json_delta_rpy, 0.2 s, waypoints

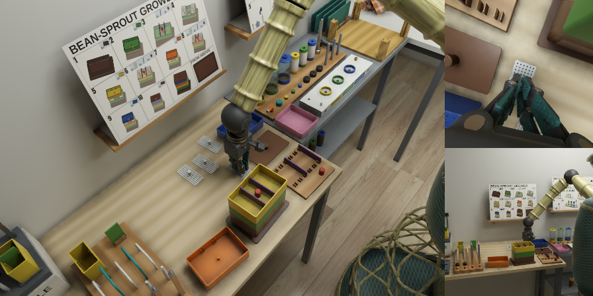R 717 -109 833, 0 0 -100, 41 91 0, 6. Base. Camera 518 550 1767, 23 -59 -77, -96 -26 -8

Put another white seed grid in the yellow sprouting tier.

{"arm": {"position": {"x": 0.6, "y": 4.7, "z": 21.9}, "rotation": {"roll": 0.1, "pitch": 0.0, "yaw": 0.0}, "grip": 0.00}, "base": {"forward": 0.5, "left": 0.0, "turn_left": 0.0}}
